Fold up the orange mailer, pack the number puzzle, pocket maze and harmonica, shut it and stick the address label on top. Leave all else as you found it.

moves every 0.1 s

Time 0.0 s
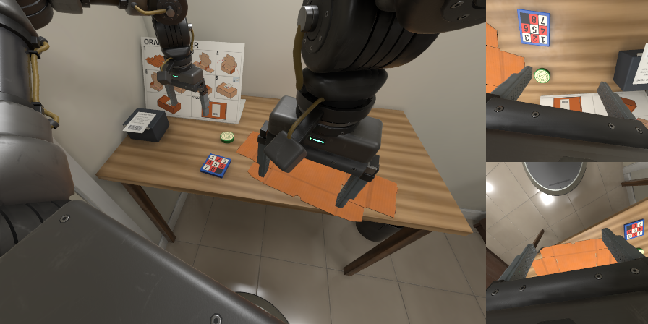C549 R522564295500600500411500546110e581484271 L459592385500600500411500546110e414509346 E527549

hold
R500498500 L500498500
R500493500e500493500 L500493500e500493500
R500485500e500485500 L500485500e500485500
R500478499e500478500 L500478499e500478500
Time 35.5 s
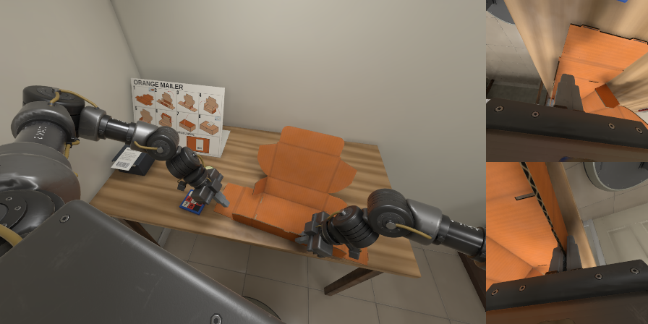C548 R545662310461590519464504407002e625585267 L487655336554582482535497594000e396566346 E527549

L510516464
L530511477
L535506500500500502500e536507518
L527502520501500504500
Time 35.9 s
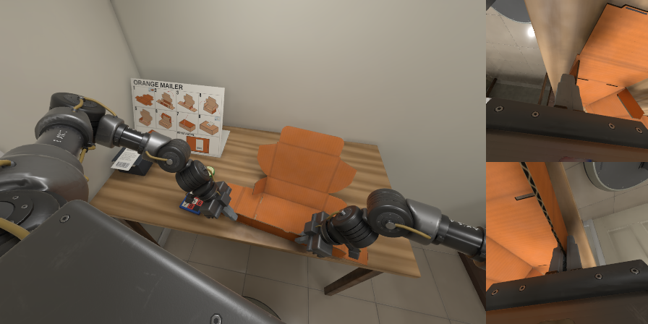C548 R545662310461590519464504407002e624585268 L495660328553583480535501594000e403572348 E527549

L524500530502500505500
L527499526502500505500
L533499518502500505500
L536500508502499506500
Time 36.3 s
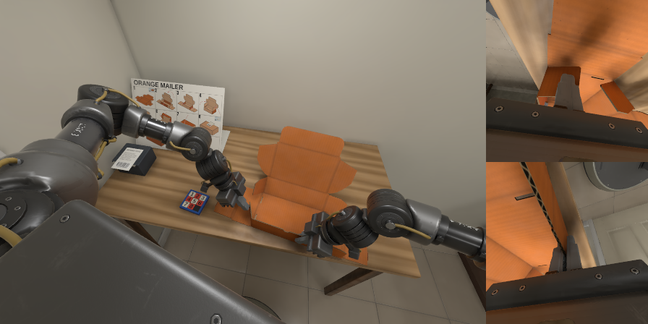C548 R545662310461590519464504407002e625585268 L504659336548586481536501593000e417571354 E527549

L537501497502499506500
L534500488503500506500e548499510
L528500479502500505500e544499507
L521498478502500504500
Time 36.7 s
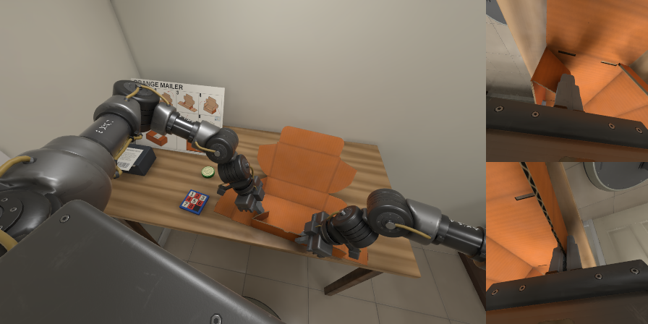C548 R545662310461590519464504407002e625585268 L518659330540590484535500594000e435570358 E527549

L503489501501501502500
L484478528502504499500
L471473538508519491500
L466475529515537483500
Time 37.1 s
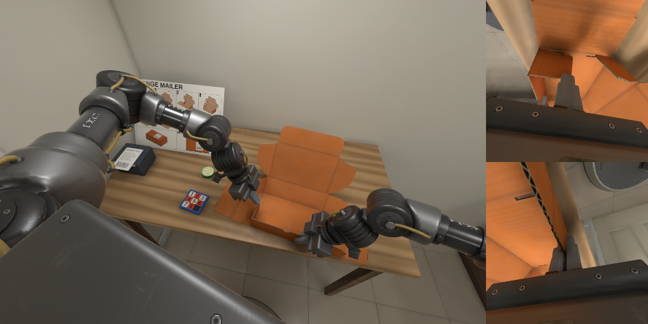C548 R545662309461590519464504407002e625585268 L512651338544589485550491586000e429564358 E527549

L466480519521547479500e437487485
L467485515524548478500e442488482
L467493512528546479500
L467501511532545479500
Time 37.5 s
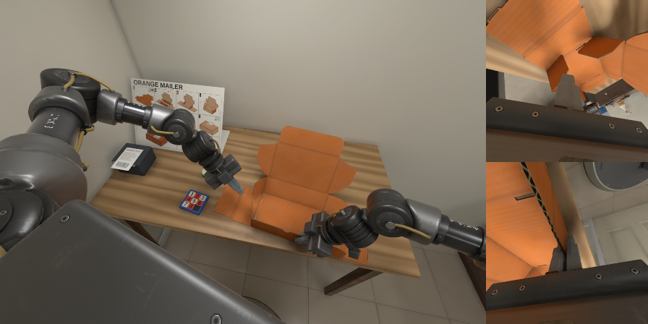C548 R545662310461590519464504407002e624585268 L498646344557580481580450532000e406560352 E527549

L466506510534543479500
L466508509534543479500
L467507509534543479500
L467508508535543479500
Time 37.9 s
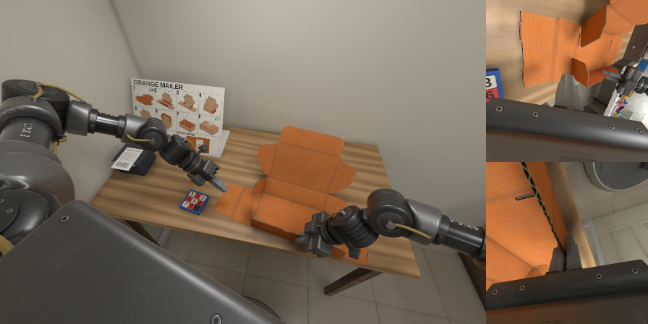C548 R545662310461590519464504407002e625585268 L485648347568570479560431460000e391562343 E527549

L469509507535542479500e484500488
L471512505537541479500e490502492
L478517502538538477500e495506495
L483523499540535475500e497515495
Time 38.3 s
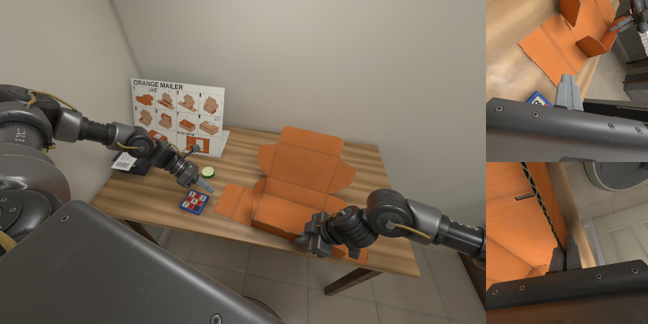C548 R545662310461590519464504407002e625585268 L474653349575560474505455411000e386563339 E527549

L486526497540533474500e501522496
R502508498 L488525497539531475500
R503495499499500499500 L495522497525520484500
R503479500501500498500 L503519497511509493500
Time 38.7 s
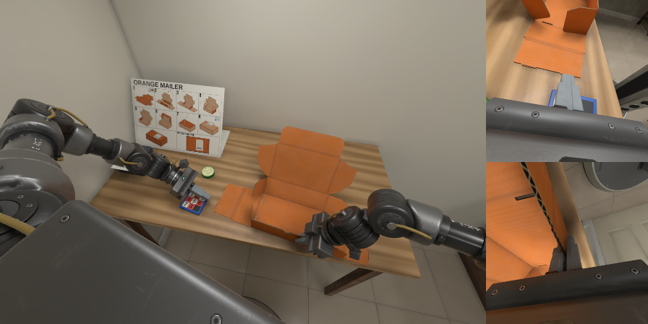C549 R545661309461590519464504407002e625585267 L470663347581550470466499406000e387571338 E527549

R503463503503500498500 L511511496
R502461503503500498500e504469510 L514506494
R501474502e502479507 L518502492
R500491501e500491504 L522499492500500500515
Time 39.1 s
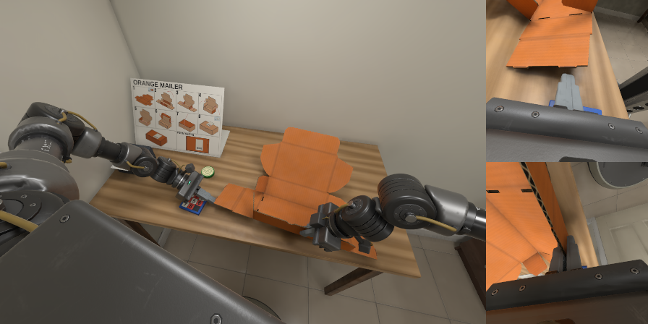C548 R546648310463590522464508407002e627575270 L476665345581550470465500406000e391574340 E527549

R499508499501500499500 L520488495
R499519497503500498500 L517478502500499499538
R498525494505500498500 L517477516495496494500
R498526494505500497500 L521481529490494488537
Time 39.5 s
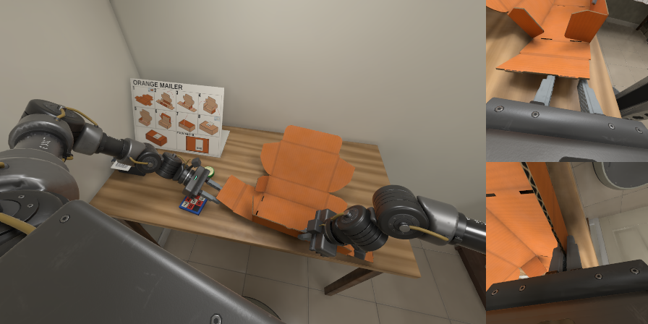C548 R545655309465589527463514408002e626580268 L483658348584545470468498405045e391573341 E527549

R498526494504499497500 L527483535488493486500
R498525496503499498500 L535479536489492486534
R499517496 L541480538490493487500
R500508498500499499500 L541484540491495488532
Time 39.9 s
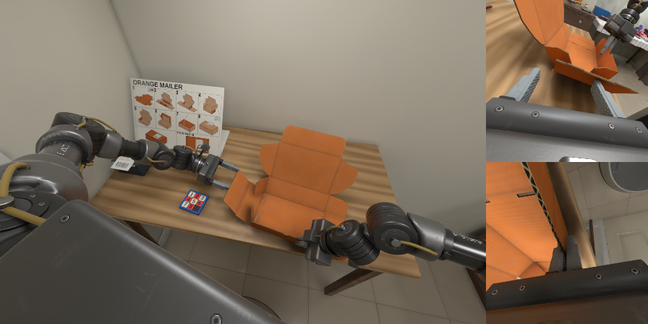C548 R545662308467589532464519409002e625588264 L496650362593524473475488404093e399582343 E527549

L537490539494497490500
R500503499 L533493533496498492500
L527495520498499494500
L523494508499499495500
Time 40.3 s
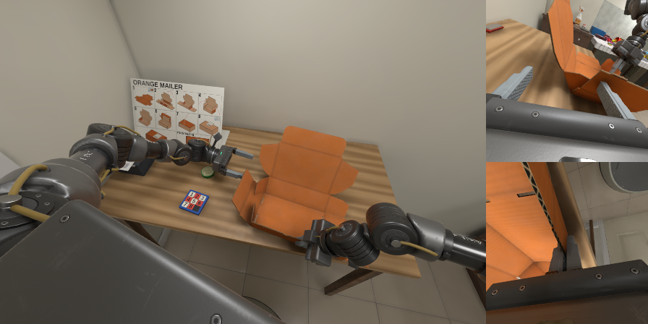C549 R545662307467589532464519409002e625588264 L507647373595514473475486404108e412591345 E527549

L523493497
L527491493
R500503501495499501500 L531489490
R501503502491499503500 L531490491
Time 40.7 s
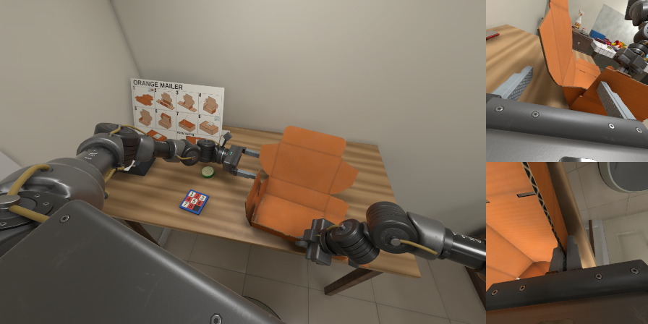C548 R545662308466589531464518409002e625587265 L517644371596511473475486404108e416592346 E527549

L521492494
L509497498
R500503500499499500500
hold
hold
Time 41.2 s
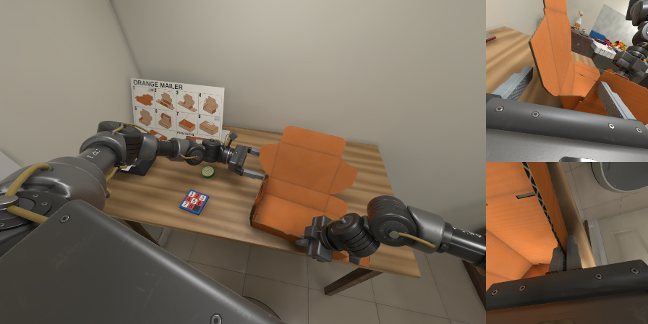C548 R545662308464590525464512408002e625586266 L523642369596511474475486404108e418591347 E527549

hold
hold
L500501500
hold
hold
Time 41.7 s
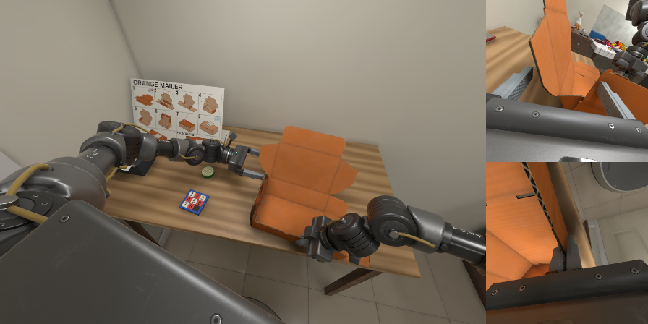C548 R545662308464590525464512408002e625586266 L522642369596511474475486404108e418591347 E527549

R500503501495499501500 L507504497
R500503502491499503500 L514506494500500500496
R500503502 L514508490
L508507489500500500485
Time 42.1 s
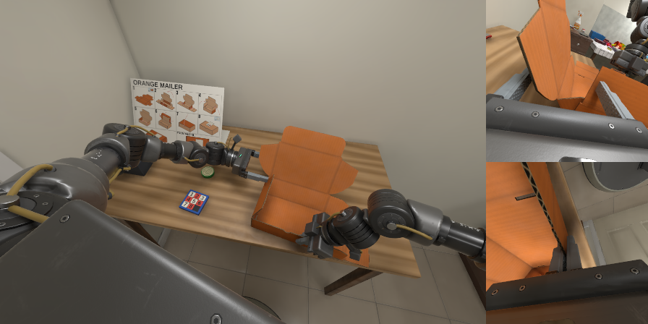C548 R545662309462590519464504407002e624585267 L526644366596511473475486404098e420593347 E527549

L500506483
L496504479500500500490
L494503474500500500500
L493502472500500500489
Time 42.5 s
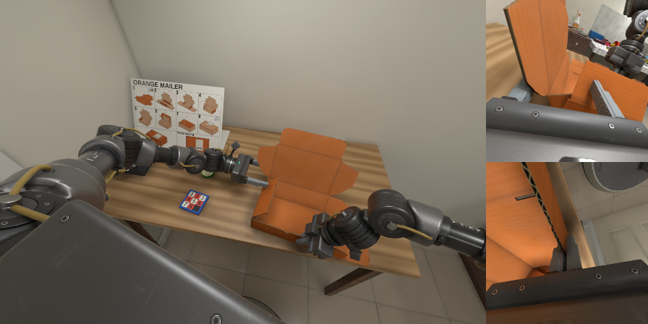C548 R545662308461590519464504407002e625585267 L525645358596510474475486404075e417593346 E527549

L493502472
L494502474
L496502482
L499502491
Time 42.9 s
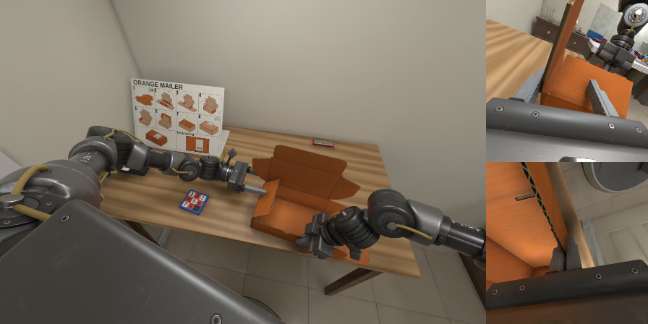C548 R545662308461590518465504406002e625585267 L522645351596510474476486404071e412593344 E527549

hold
hold
L503508496499499503500e503499502
L505513493498498505507
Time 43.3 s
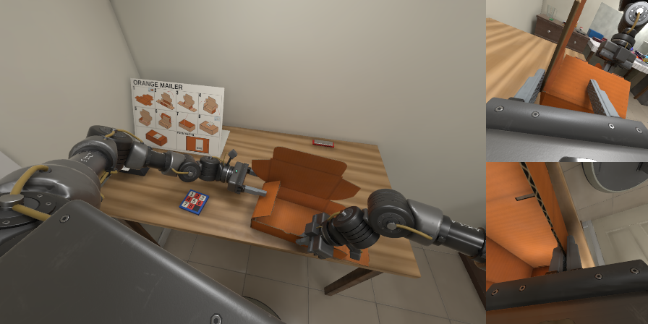C548 R545662308461590518465504406002e625585267 L523645350596511474476485404072e412593344 E527549

L504517495497497506500
L502516500496495506519
L496514507497490505500
L490511510499484504506
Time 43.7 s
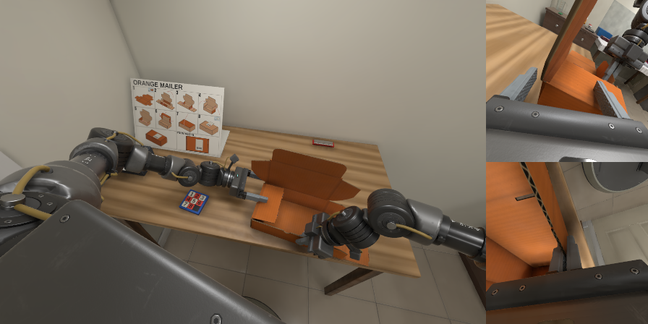C548 R545662309461590518465504406002e624585267 L523650349597517480484479404095e411594343 E527549

L485509509499477504500
L484506506498473505494
L485505502495471505500
L487505497493471505478
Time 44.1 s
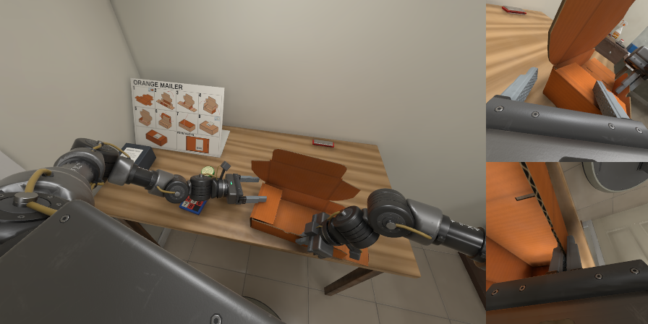C548 R545662309461590518465504407002e624585267 L518652351596522516522474406087e402597337 E527549

L490507492488474505500
L492509491483477505482e497511489
L496511488478482504500
L497512489475485504487
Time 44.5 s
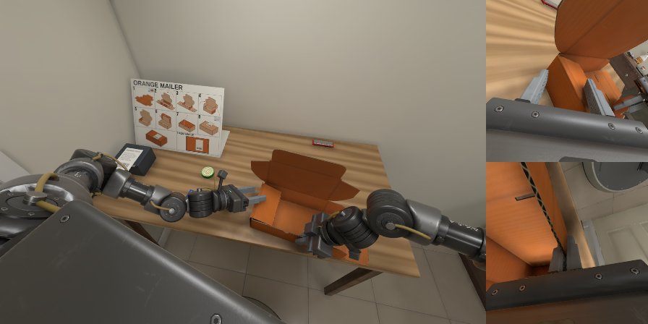C548 R545662309461590519465504407002e624585267 L516654347587533537549455425055e400602332 E527549

L500513487473489504500
L500512489472490504495
L501509491472490505500
L501508492472490507495
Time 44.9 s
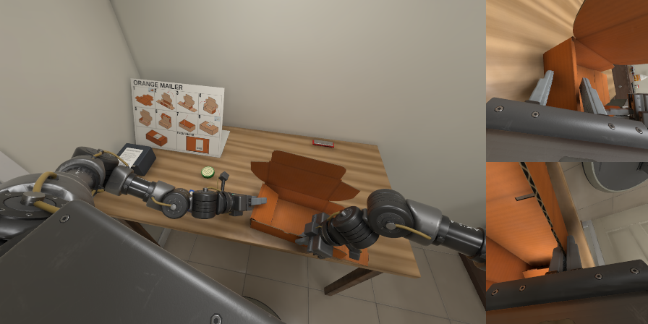C548 R545662309461590518465504406002e624585267 L517658343580550533560434455041e402601334 E527549

L500506494474490509500
L500505495478491511495e517479524
L500502497491495517500
L502499498503500523490
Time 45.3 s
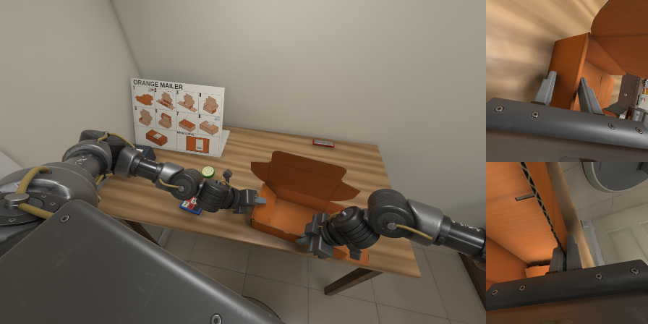C548 R545662308461590518465504406002e625585267 L517659341569567528573436476037e408594341 E527549

L502498499510502526490e557476534
L503498498510503525493e579466537
L502499498509502524500e600458534
L502500499509502524500e617453523
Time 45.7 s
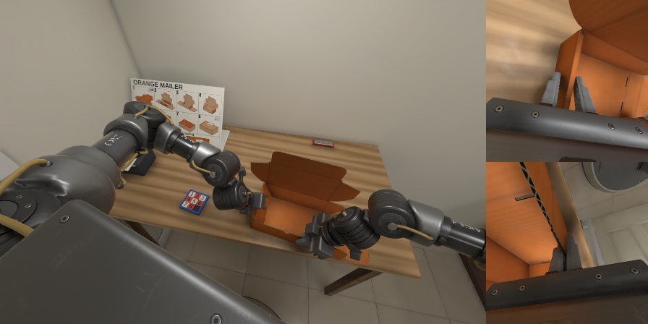C549 R545662308461590518465504406002e625585266 L516659340540583537590471467023e436582354 E527549

L504504505509501523510e613459505
L508514513509500522500e598469493
L508519516507499517503e568483488
L504515512503499510500e534493492
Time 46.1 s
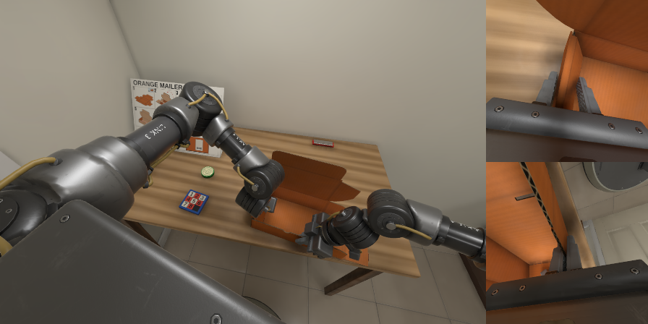C548 R545662309461590519464504407002e624585267 L518663345518586547594499465034e472570354 E527549

L497505506501500504475
L494500503500500501500
L494498502500500500466
L495496502
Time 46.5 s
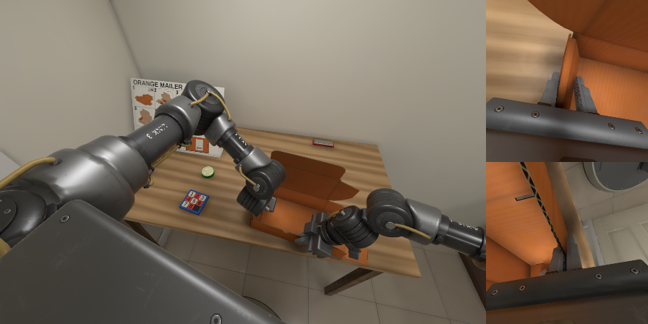C548 R544662309461590518465504406002e624585267 L517663345518587547594499466023e474569354 E527549

L495495503
L497495502
L500495500
L500494500
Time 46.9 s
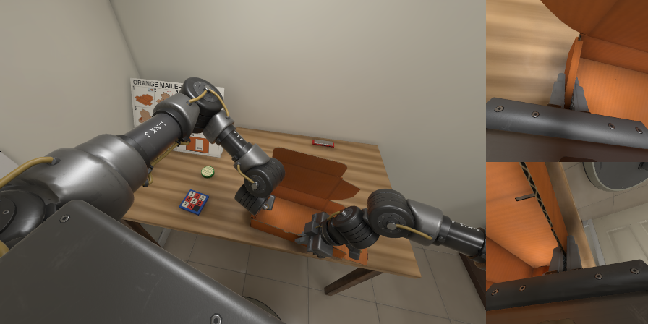C548 R544661309461590519465504407002e624585267 L516662346517587547594501466009e473568354 E527549

L500495500
hold
hold
L501502500499500499506
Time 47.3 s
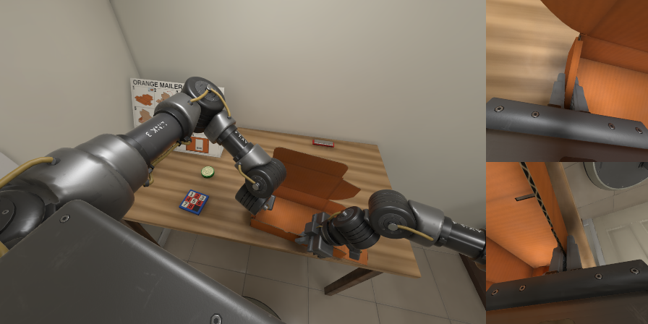C549 R544661309460590519465505407002e625585266 L516661346516586548594501466009e474567354 E527549

L501507501
L500511501
L500513501
L499515500
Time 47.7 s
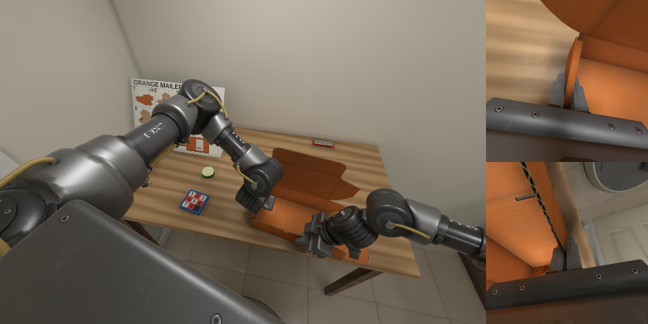C548 R545662310462591519464505407002e624585268 L517663347517587547594500465010e473569355 E527549

L499519500
L499520501
L499520501
L499520501500500500506
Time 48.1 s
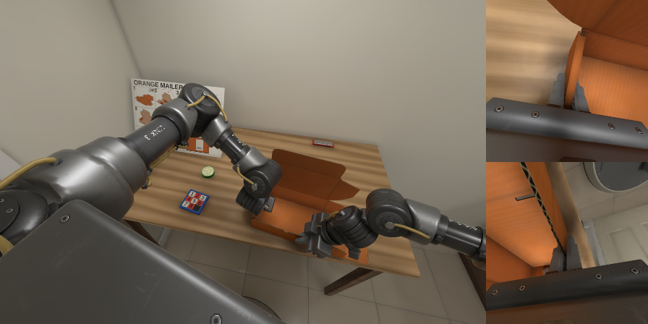C548 R545662310462591519464505407002e624585268 L517666347517587545594500465010e472571355 E527549

L500521501
hold
L500518503504500499510
L500516503505500498505
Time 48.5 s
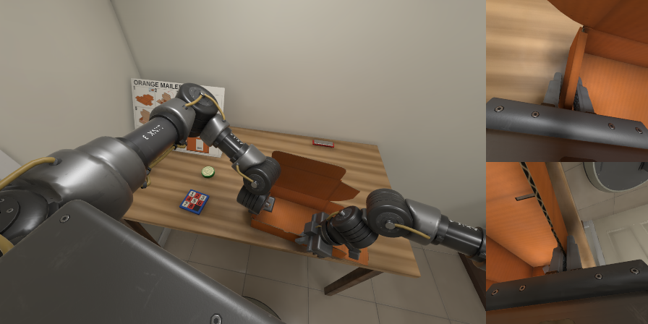C548 R545662309462590519464505407002e624585268 L517667346516590542594500465020e470571355 E527549

L500512504506499498500
L499503504
L499494503
L499488501
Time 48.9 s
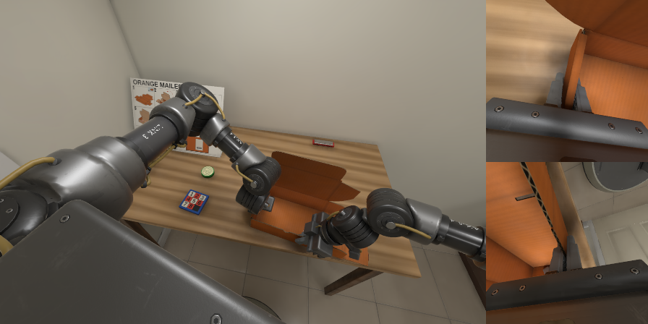C549 R545661309462590518464504407002e624585267 L516665345516589544594500465015e470571355 E527549

L499485498
R502503499499500500500 L500488497
L500494498
hold
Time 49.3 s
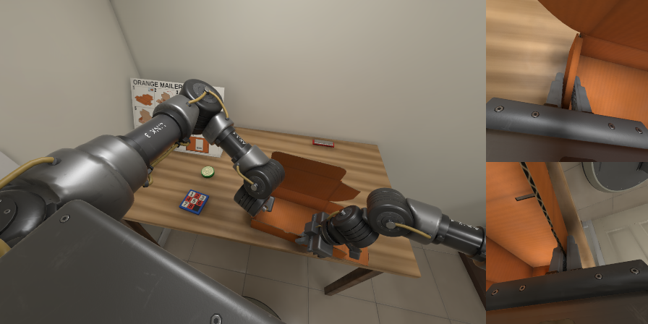C548 R545662309461590518465503407002e624585267 L516662344517587546594500465015e473569354 E527549

L500500501
hold
L501500500500500500496
hold
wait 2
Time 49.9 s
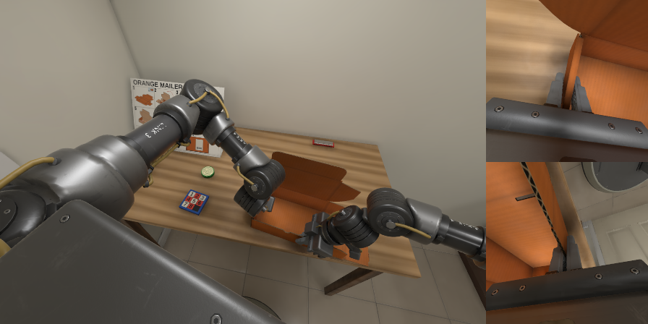C548 R545662309462591518464503407002e624585267 L516662344517587547594500465015e474569354 E527549

hold
L499500501500500500497
L499500501
L499500501500500500497
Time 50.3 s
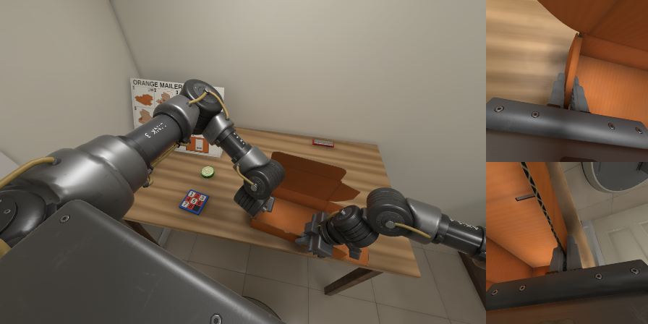C548 R545662309462591518465503407002e624585268 L516662344517587546594500465010e473569354 E527549

hold
hold
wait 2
R501503500500500500514
hold
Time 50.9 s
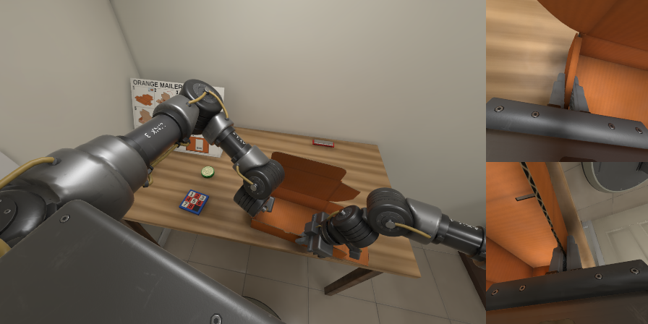C548 R545662309462591518465503406005e624585268 L516662344518587546594500465009e473569354 E527549

hold
hold
R508490497500500501500
R522474491500500503500e524479484
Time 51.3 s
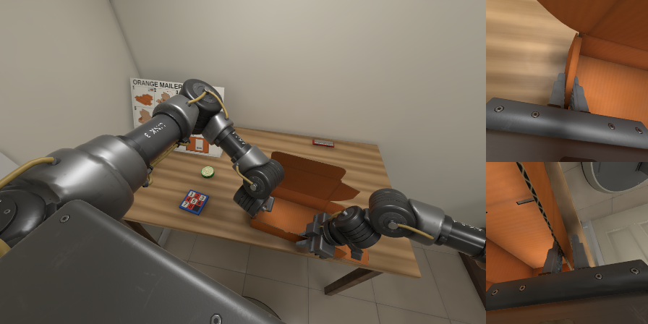C549 R547660308461590518465503407016e625585266 L516662344518587546594500465009e473569354 E527549

R535464485500500505496
R540467481500500505500
R542480475501499506490
R543496469501499506500
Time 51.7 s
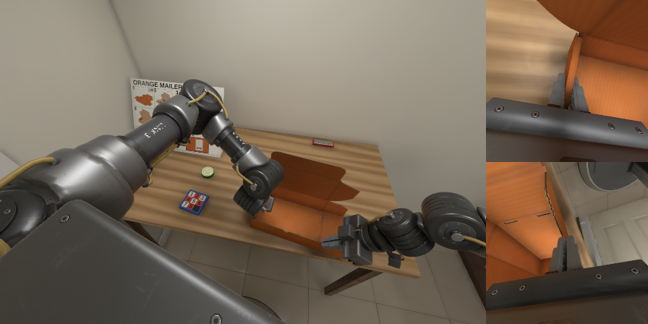C549 R563649300455587518465502406003e639576253 L516662344518587546594500465009e473569354 E527549

R538515471502500507495
R525531485503500508500
R516534504
R511520524500500500500e493506513
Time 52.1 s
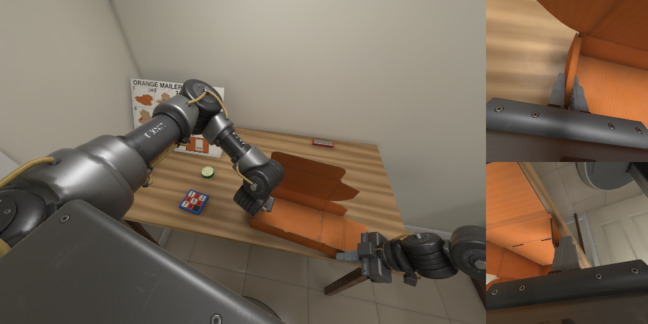C548 R572660296448583521465501406000e645581236 L515662344517587547594500465009e472569355 E527549

R505505537499500496500e489495532
R496499540498500494500 L499501501
R486499536498500494500
R477499531498500494500
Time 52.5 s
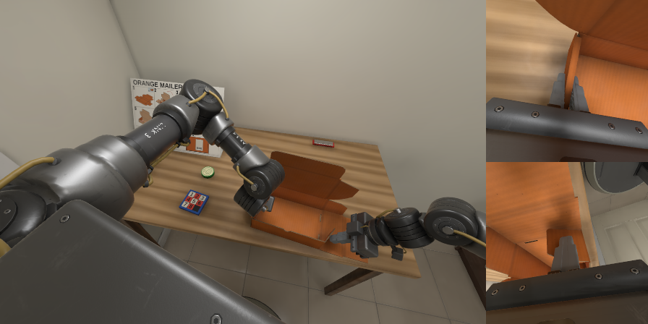C549 R570660310453587518465501406000e639580249 L516662344517587547594500466009e473569354 E527549

R469500523498501494500
R464500512498501494500
R462500499498500494500
R463500487498500494500
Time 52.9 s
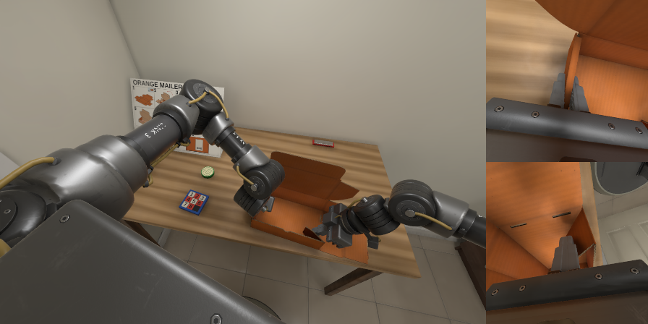C549 R557660314461591516465501406000e630581263 L516662344517587547594500465009e473569354 E527549

R472500485499500495500
R484500489
hold
hold
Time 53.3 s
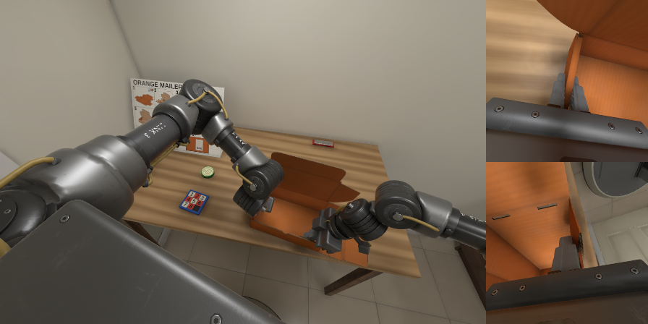C549 R551660310464592515465502406000e626581267 L516662344518587546593500464009e473569354 E527549

R509495506499500500500e503491501
R524485518499500499500e507479502
R539475524505500500500
R545471519515499502500
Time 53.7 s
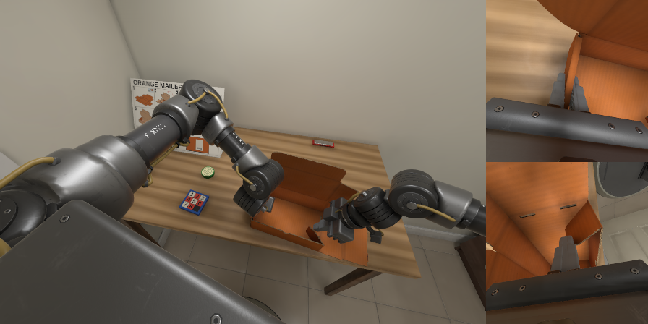C549 R561654316464591518465505406000e629576266 L516662344518587546594499465009e473569354 E527549

R548477512521498506500
R551488510522498508500
R552501512519497510500
R553510514517497510500
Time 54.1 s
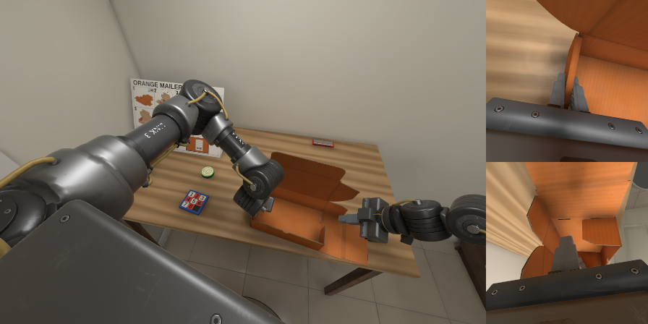C548 R578649321455581538467525409000e643577245 L515662344517587546594500465009e472569355 E527549

R548514520514497509500
R540517529511497508500
R520516535507498506500
R494516536503499504500e482512530
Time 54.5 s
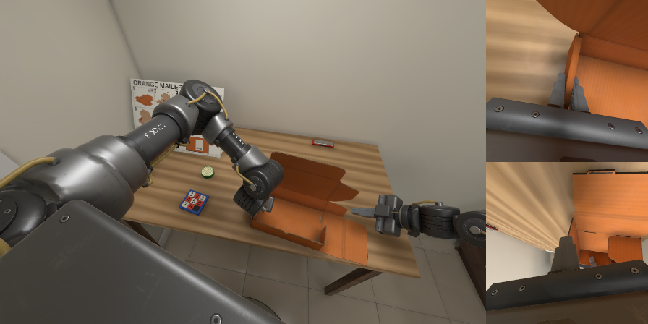C548 R593656332445568548467535412000e642582240 L515662344517587546594500465009e472569354 E527549

R477513520502500500500
R475507496503501496500
R471506475503503490500
R468506471502506483500 L506500498500501499500
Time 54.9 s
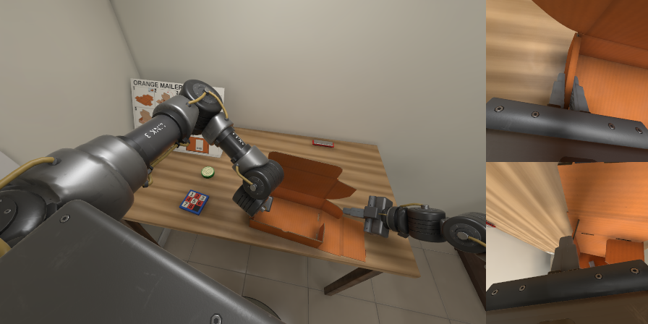C548 R587657331453571553467542415000e642584242 L514662345516587547594501467009e473569355 E527549

R465507477500509478500
R462507486498511476500 L507501500
R463508495496512476500
R465508503496512476500e458502568
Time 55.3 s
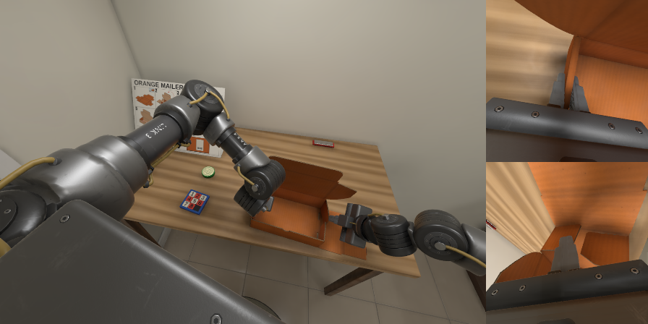C548 R574657325484582556469549419000e639585249 L515662345515587547594501467009e474569355 E527549

R470508511496512477500e444499578
R473509519497511479500e434500576
R480509527498509484500e437501559
R487510534499506489500e450500541
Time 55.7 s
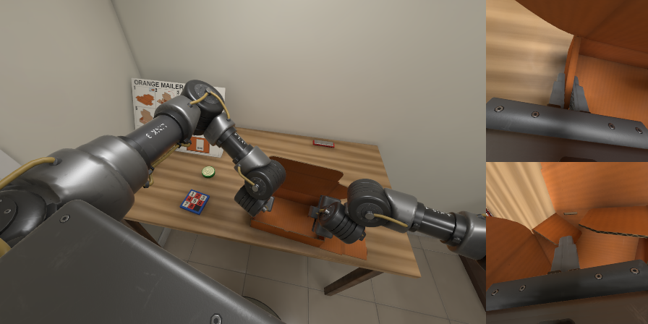C548 R563656333511583555471555422000e617584275 L516662345516587547594501467009e475569354 E527549

R496510530
R501508517498501497500
hold
hold
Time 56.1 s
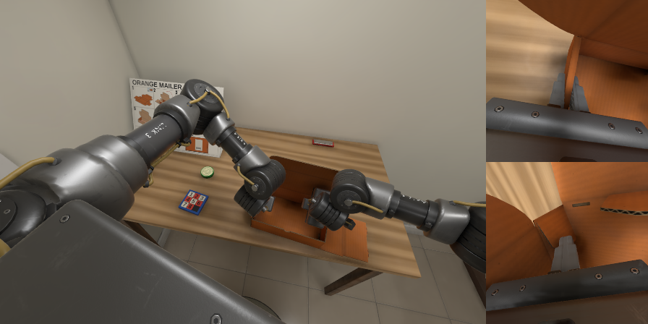C549 R561659338514583553471555422000e608584280 L515662344517587547594500466009e473569354 E527549

R498490496501500500500
R496476492503499500500e501482506
R498466492504499500500e501466512
R501463497505499500500e502461512
